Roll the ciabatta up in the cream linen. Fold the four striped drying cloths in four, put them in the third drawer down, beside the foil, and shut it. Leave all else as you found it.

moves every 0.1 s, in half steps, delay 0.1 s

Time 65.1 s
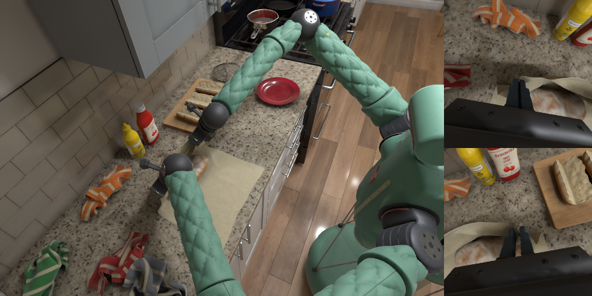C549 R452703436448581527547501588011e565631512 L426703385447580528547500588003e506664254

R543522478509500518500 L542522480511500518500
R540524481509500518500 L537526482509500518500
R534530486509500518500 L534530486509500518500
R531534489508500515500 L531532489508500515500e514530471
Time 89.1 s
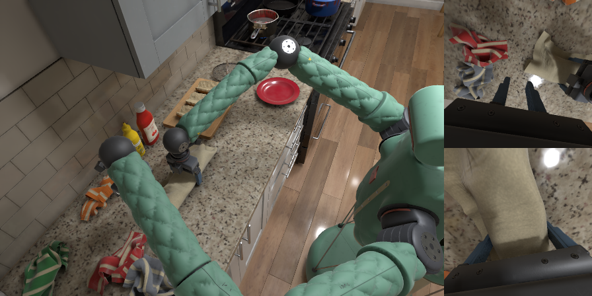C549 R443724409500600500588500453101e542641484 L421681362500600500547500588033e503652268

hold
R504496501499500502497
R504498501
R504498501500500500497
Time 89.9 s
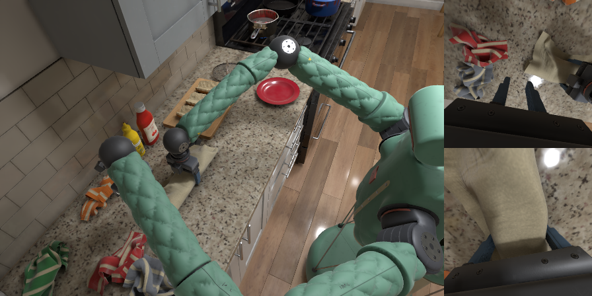C549 R443724409500600500588500453090e542641485 L421681362500600500547500588033e503652268

hold
R501496503500500500497
hold
hold
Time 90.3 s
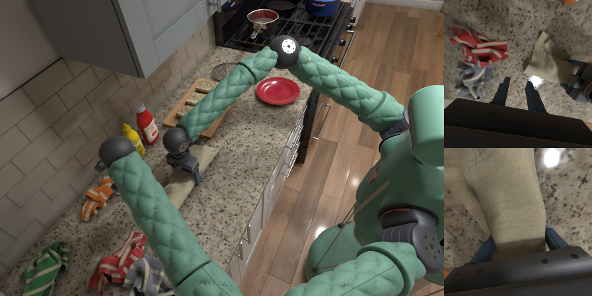C549 R443724409500600500588500453085e542641484 L421681362500600500547500588033e503652268

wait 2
R504486501
R504476501
R506462502
R506452502
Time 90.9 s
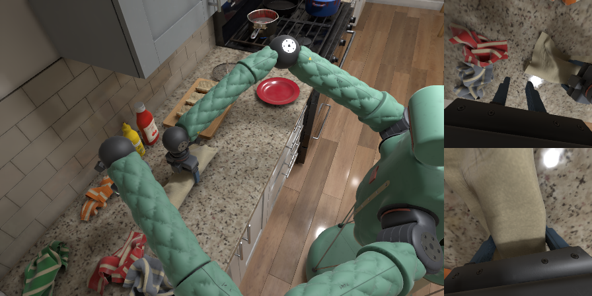C549 R443722409500600500588500453085e543640485 L421681362500600500547500588033e503652268

R507450504
R511458506498498499500
R514464509e501498498
R519470514500500500500
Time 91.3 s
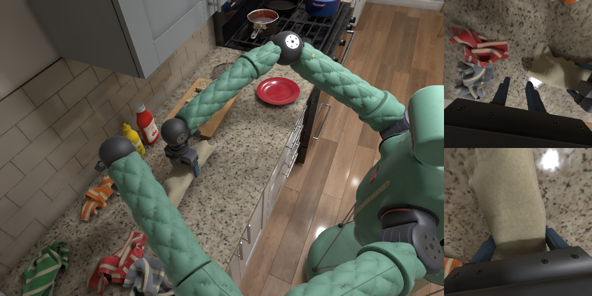C549 R444712410500600499589500453085e546636486 L421681362500600500547500588033e503652268

R529472520
R536476526
R541480530
R542484532
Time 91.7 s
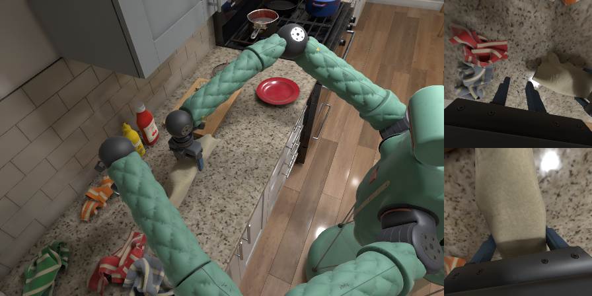C549 R450708414500600500588500453085e552632492 L421681362500600500547500588033e503652268

R538490527
R526494519
R514496509
hold
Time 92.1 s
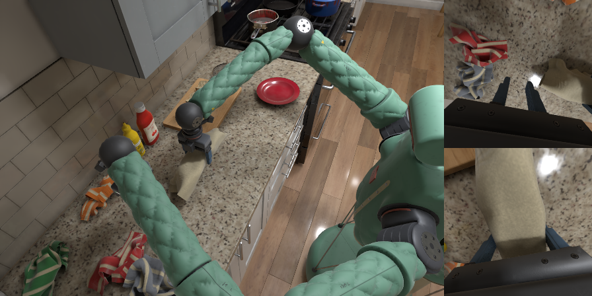C549 R457707419500600500588500453085e556630497 L421681362500600500547500588033e503652268

R504496501
hold
hold
hold
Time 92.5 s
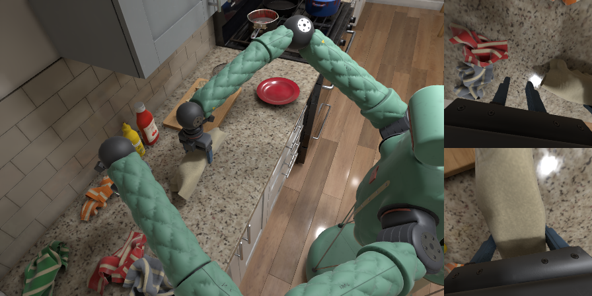C549 R457707419500600500588500453085e556630497 L421681362500600500547500588033e503652268

R509496505
R518496510
R526494517e505502510
R533494523e512500516
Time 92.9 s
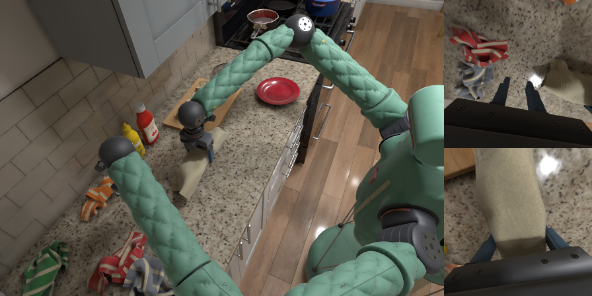C549 R460707421500600500588500453085e558629500 L421681362500600500547500588033e503652268

R540496527e513502525
R541496528e514504528
R540494527e515504526
R540496527e515504526
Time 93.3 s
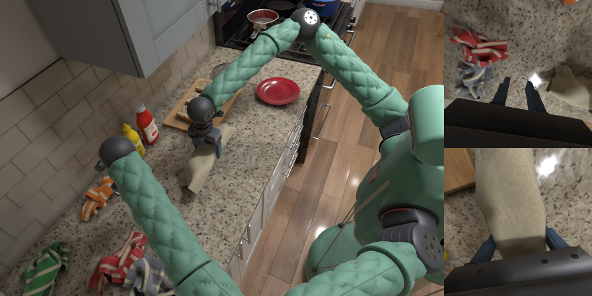C549 R467706426500600500588500453085e565627507 L421681362500600500547500588033e503652268

R539496529e517504526
R539496529
R539494529
R538496531
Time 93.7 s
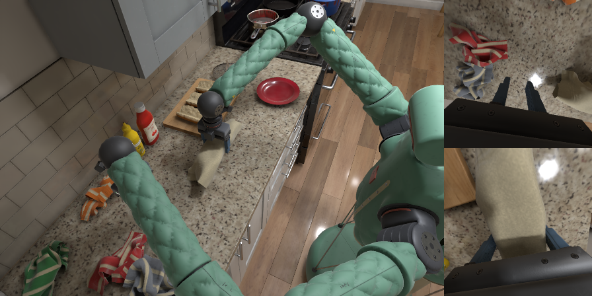C549 R475706432500600500588500453085e572626514 L421681362500600500547500588033e503652268

R536496531
R536496531
R538496531e519504525
R536496532e520504523
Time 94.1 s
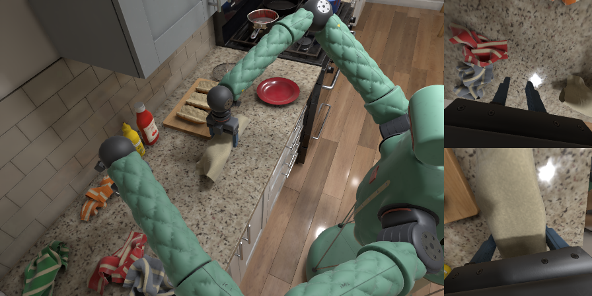C549 R484706439500600500588500453085e579625521 L421681362500600500547500588033e503652268

R536496531e520506523
R536496532
R536494532
R536496532
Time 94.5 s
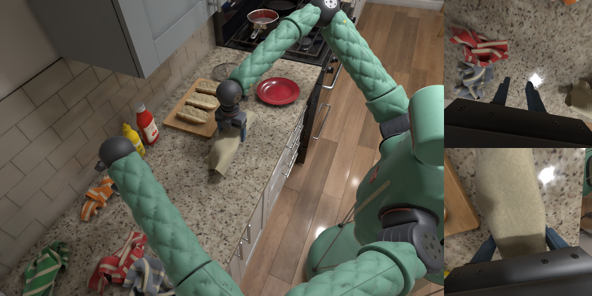C549 R490706445500600500588500453085e586625527 L421681362500600500547500588033e503652268

R534496532
R533496534
R536498537e526508525
R538498539
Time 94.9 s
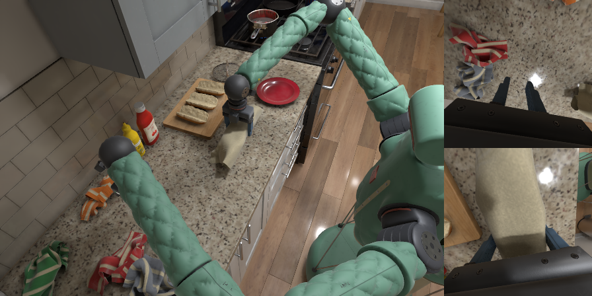C549 R497706452500600500588500453085e594627534 L421681362500600500547500588033e502652268

R537498541
R539500542
R537502541
R534504538e524516524
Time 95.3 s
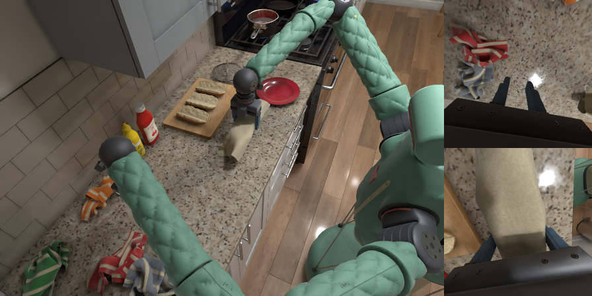C549 R505707461500600500588500453085e603629541 L421681362500600500547500588033e502653268

R524504529e516510516
R516506522
R503516518
R490526518
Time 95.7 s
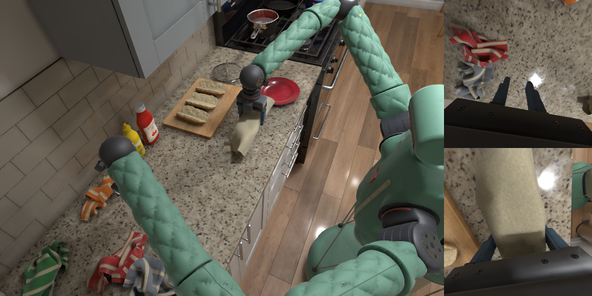C549 R509709467500600500588500453085e607631545 L421681362500600500547500588033e502653268

R479530519
R472532521
R469528519e466516495
R467522519
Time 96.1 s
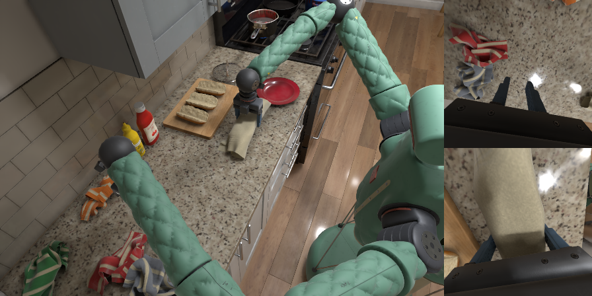C549 R504717471500600500588500453085e603635545 L421681362500600500547500588033e502653268

R467514519
R466512521
R466508521
R467506519
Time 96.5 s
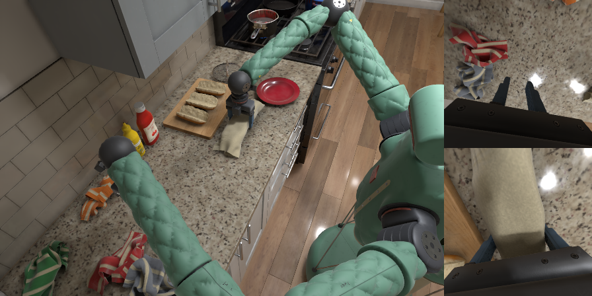C549 R496721475500600500588500453085e598638545 L421681362500600500547500588033e503652268

R475502513e472508489
R484500510
hold
R501496504
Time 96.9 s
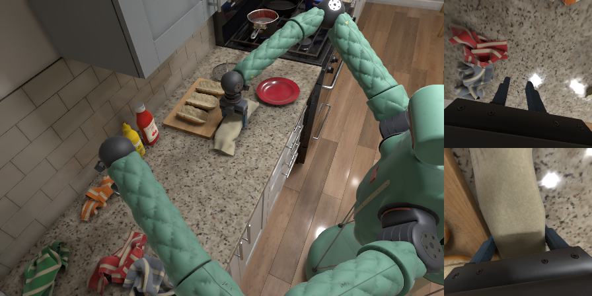C549 R491722478500600500588500453085e596638544 L421681362500600500547500588033e503653268

hold
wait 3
R502498501
hold
hold
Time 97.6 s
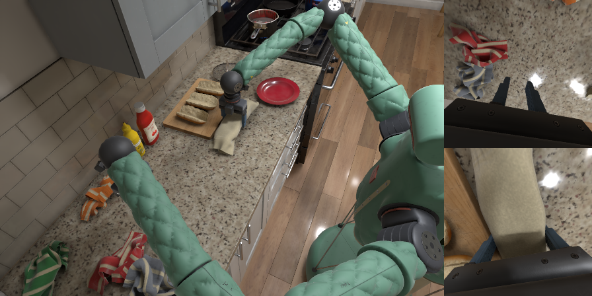C549 R490722478500600500588500453085e596638544 L421681362500600500547500588033e503653268

hold
R502498501
hold
R502500501
R502504501
R502506501
R502504501
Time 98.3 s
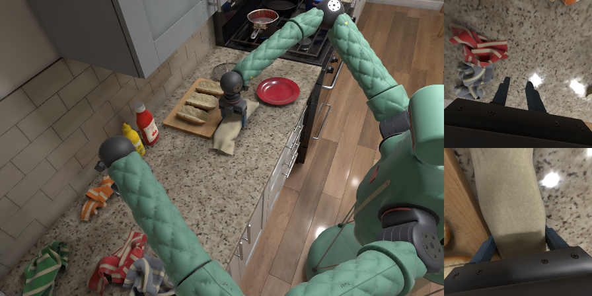C549 R490723478500600500588500453085e596639544 L421681362500600500547500588033e503653268

R502504501
R501506503
R501506503
R502496501
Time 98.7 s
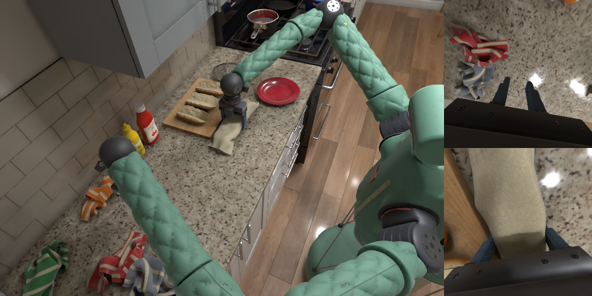C549 R490725478500600500588500453085e595640544 L421681362500600500547500588033e502653268

R504494501
hold
hold
hold
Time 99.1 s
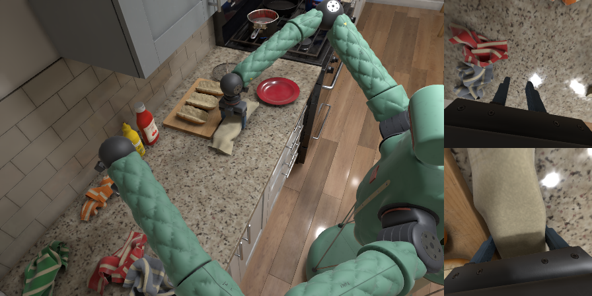C549 R490724478500600500588500453085e595640544 L421681362500600500547500588033e503653268

hold
R502498501500500500511
hold
hold
hold
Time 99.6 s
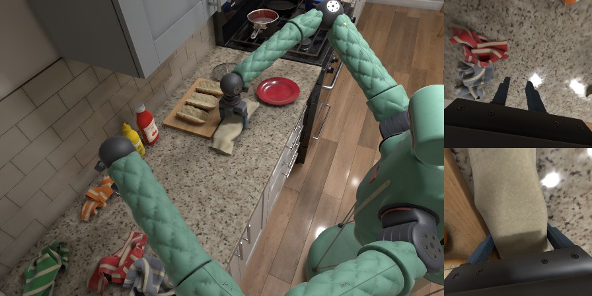C549 R490724478500600500588500453096e595640544 L421681362500600500547500588033e503653268

hold
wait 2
R504484501
R504466501
R504448501502502501500
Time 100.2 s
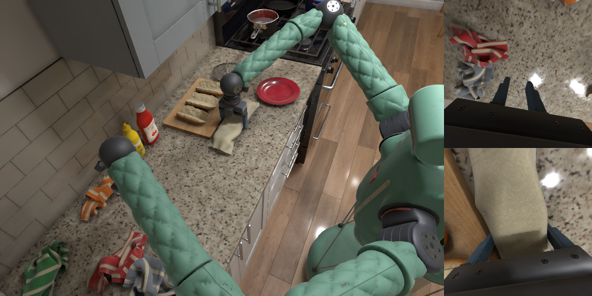C549 R490722478500600500588500453096e596639544 L421681362500600500547500588033e503653268

R504438501
R504438495500496500500e498482487
R502442488500494500500
R500446473500492500500
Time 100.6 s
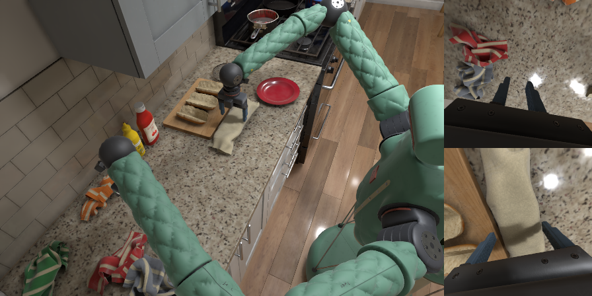C549 R490710477500600500589500454096e598634542 L421681362500600500547500588033e503653268

R498450455500490500500
R497454438500488500500
R497458430500488500500e460480460
R497460424499488502500e458478455
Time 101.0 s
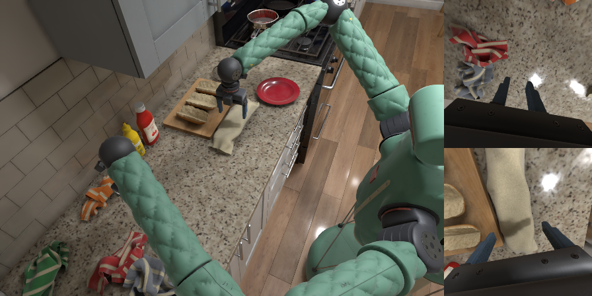C549 R489700467500600501592500461096e594629535 L421681362500600500547500588033e502653268

R495462425499490502500e458482455
R495468429500488500500e455488456
R494472433498486499500e455492458
R494472435498484499500
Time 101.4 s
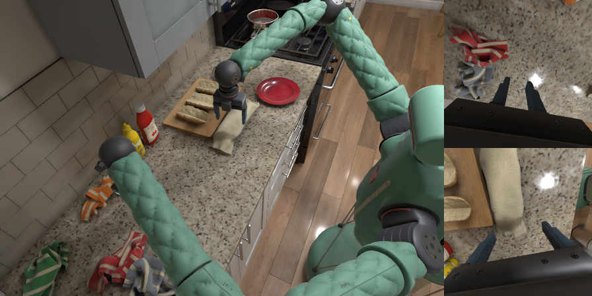C549 R488692450500600501595500470096e587624526 L421681362500600500547500588033e502652268

R495474437500482500500
R495474436500480500500
R494476433500482500500e455498456
R493478431499482502500e456496452
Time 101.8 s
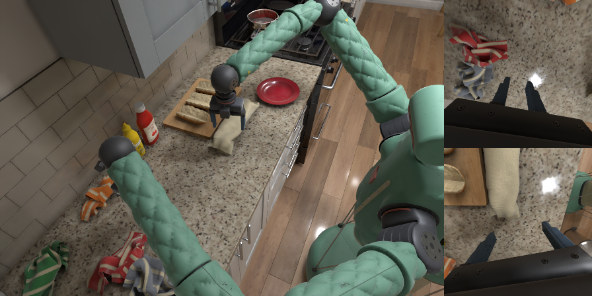C549 R486687435500600501599500484096e580621518 L421681362500600500547500588033e502652268

R493480431499482502500e456500454
R494482433498482499500e454504454
R494486439498482499500e455506456
R495488450500486500500
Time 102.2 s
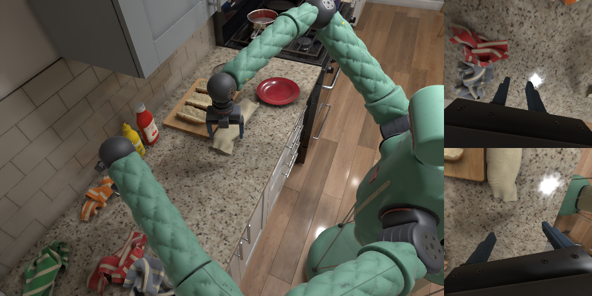C549 R483684420500600500600500497096e573620508 L421681362500600500547500588033e502652268

R498492468500492500500
R500496485499496502500
hold
hold
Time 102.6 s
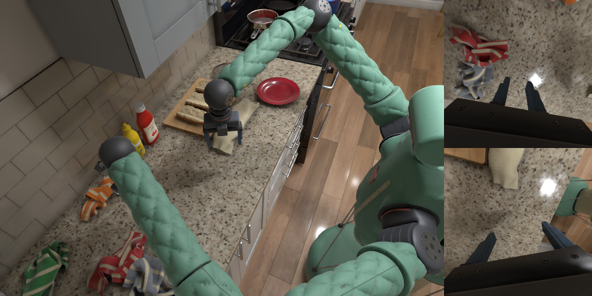C549 R482683414499600500600501503096e571620506 L421681362500600500547500588033e502652268

hold
L501506490500500500527
L499518477
L498530461
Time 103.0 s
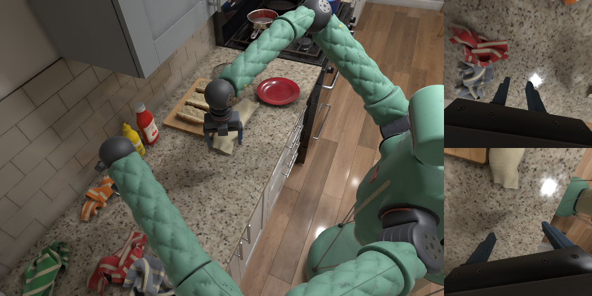C549 R482683414499600500600501503096e571620505 L421682360500600500547500588046e503654266

L495540450
L493546443
L494550441e505532470
L494550441e507528471
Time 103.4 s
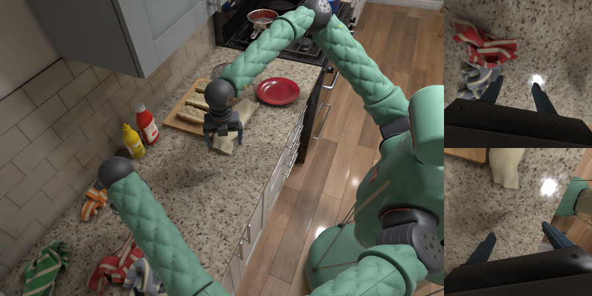C549 R482683414499600500600501503096e571620505 L419692349500600500547500588060e505660257

L494548441
L493546443
L494544448
L496532459
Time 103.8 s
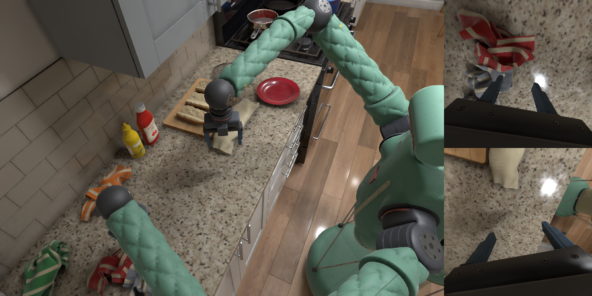C549 R482683414499600500600501503096e571620506 L416703336500600500547500588060e508667249

L498518474
L502508488
hold
hold
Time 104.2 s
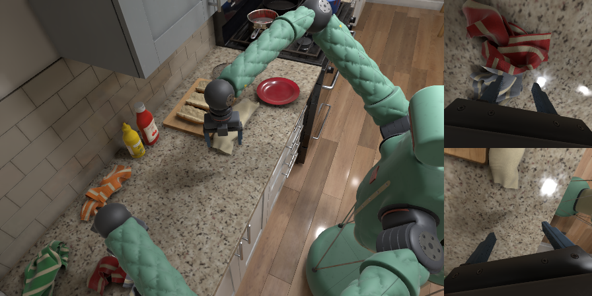C549 R482683414499600500600501503096e571620506 L416708330500600500547500588060e510669246

hold
L502496501
hold
L502496501
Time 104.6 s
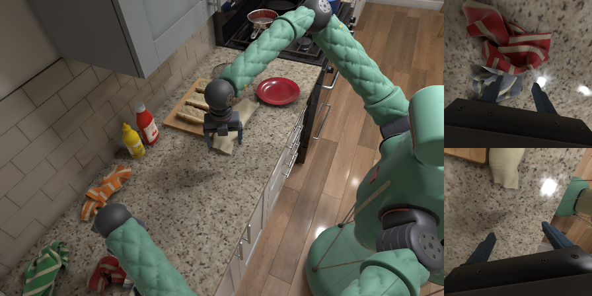C549 R482683414499600500600501503096e571620506 L415708330500600500547500588060e510669246

hold
L501496503
hold
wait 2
L504496501500506500476
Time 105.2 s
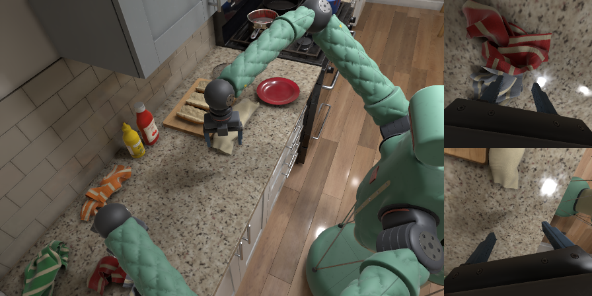C549 R482683414499600500600501503096e571620506 L415708331500600500547500588060e509669247

L504496501500514500500e492498512
L506496502500522500500
L506496502500530500500
L506498502500534500500
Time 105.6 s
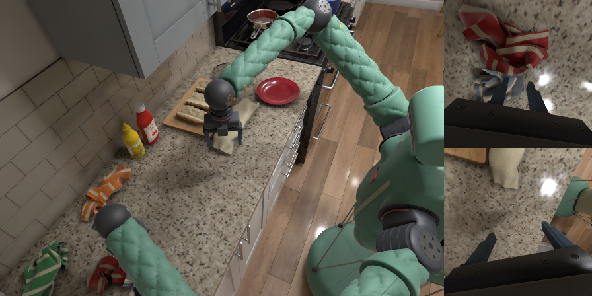C549 R482683414499600500600501503096e571620506 L416708331500600500558500582036e510669246

L506498502500536500500
L506500500500538500500
L506500500500538500500e491502510
L506500502499536502500
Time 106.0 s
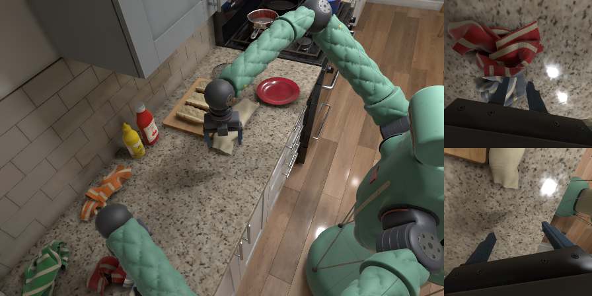C549 R482683414499600500600501503096e571620506 L416709330500600500578500562036e510670246

L506498502499536502500
L506502500500536500500
L504502501500538500500
L504504501500538500500
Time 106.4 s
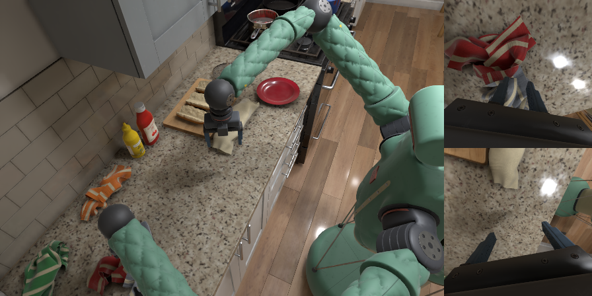C549 R482683414499600500600501503096e571620506 L417710331500600500594500534036e510672245

L506504500500536500500e491504510
L506504500500536500500
L506504502500538500500
L506508502498538499500
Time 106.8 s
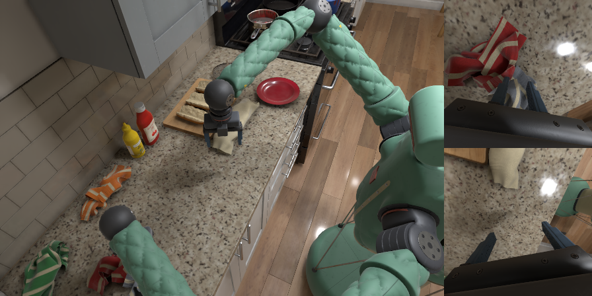C549 R482683414499600500600501503096e571620506 L417711330500600500599500510036e510673245

L506508502499538502500
L504508499499536502500e491506508
L504508499500536500500e494506506
L506512502500534500500e491510508
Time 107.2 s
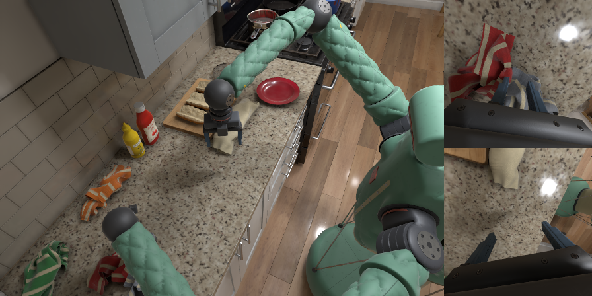C549 R482683414499600500600501503096e571620506 L418714330500600500598500482036e510674244

L506518500500532500500e489514507
L504528499500528500500e490518505
L504536499500522500500e490518505
L504532499500516500500
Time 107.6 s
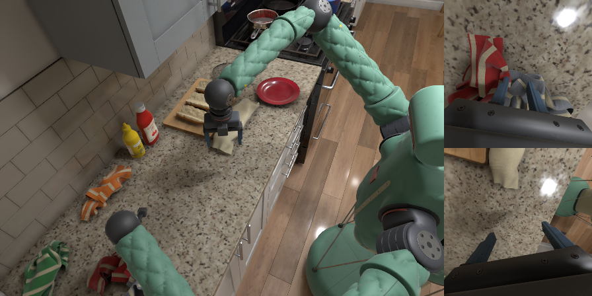C549 R482683414499600500600501503096e571620506 L418720330500600500592500460036e510677243

L504522501500512500500
L504510501
hold
hold
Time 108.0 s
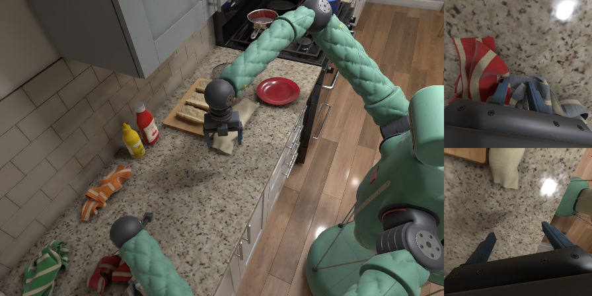C549 R482683414499600500600501503096e571620506 L419725330500600500588500453036e510678242

hold
hold
L502488501497500503496
L504478501492500504500
L503466503487500506500
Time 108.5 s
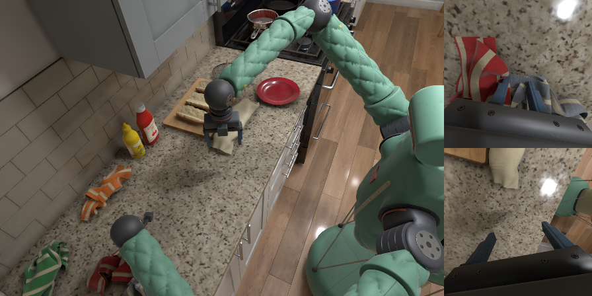C549 R482683414499600500600501503096e571620506 L419723330498600497589500453036e510677243

L505462504484502510500
L505472504480502510500
L505484504477500512500e485480527
L504492506474500515500e485478529
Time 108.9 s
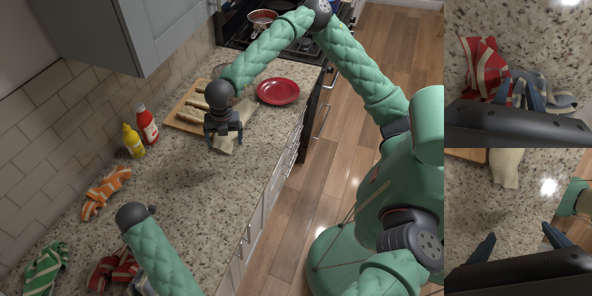C549 R482683414499600500600501503096e571620506 L419718331491598484588500453032e509673246

L506492506472500516500
L508494509472500514500
L508494509472500514500
L508492509472500514500
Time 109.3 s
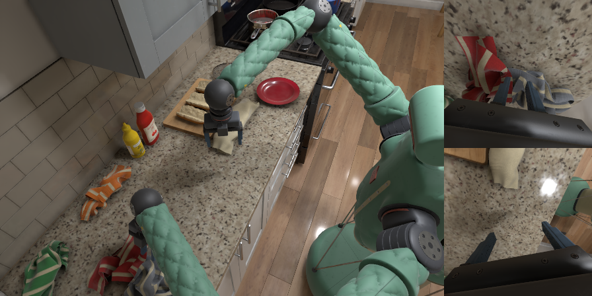C549 R482683414499600500600501503096e571620506 L420717332480591464588501453032e507669250

L509492511473500512500
L507494511480500510500
L506494508487500508500
Le489494520
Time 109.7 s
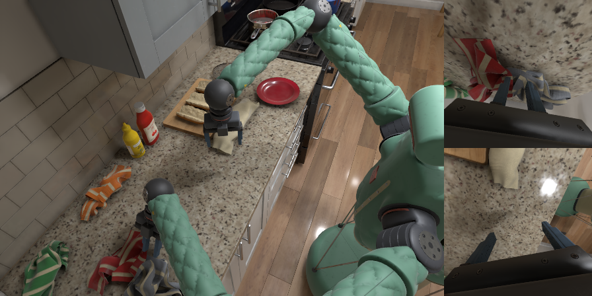C549 R482683414499600500600501503096e571620506 L421716334473582450588501453032e505666254

L504496501
hold
hold
L503502499498500499500
L501508496
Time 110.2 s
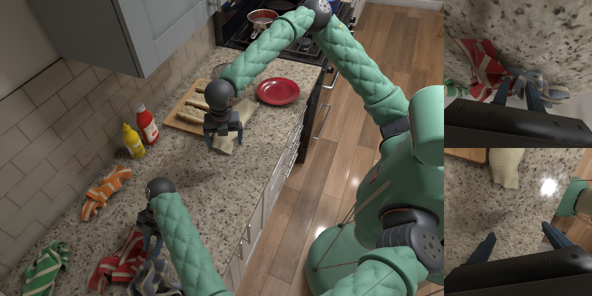C549 R482683414499600500600501503096e571620506 L421716334473582450588500453032e505665255

L498514493
L497518489
L497520489500498500500
L497520491
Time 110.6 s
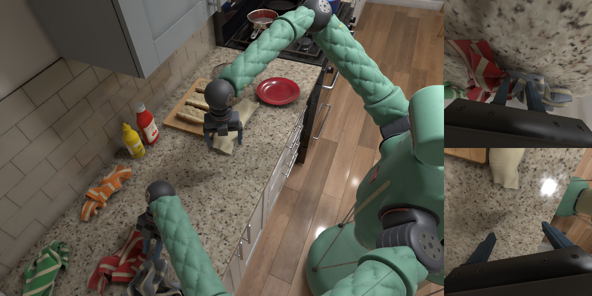C549 R482683414499600500600501503096e571620506 L420721332473582449588500453032e505668254

L498516493
L501508496
L503502499
hold
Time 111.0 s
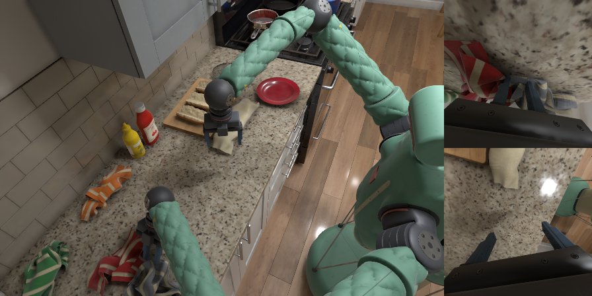C549 R482683414499600500600501503096e571620506 L419724330473582449589500453032e505669253

hold
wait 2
L502498501
L502500501
L502502501
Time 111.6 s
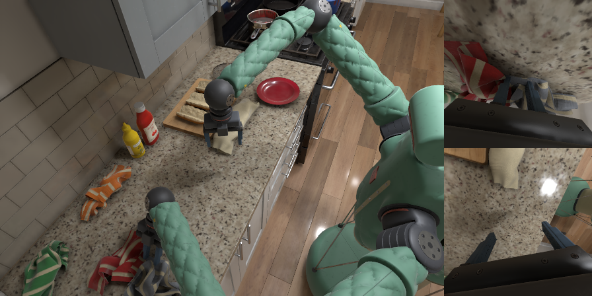C549 R482683414499600500600501503096e571620506 L419725330473582449588500453032e505669253

hold
hold
L502502501
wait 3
L502502501500500500493
L499502502
L497500503
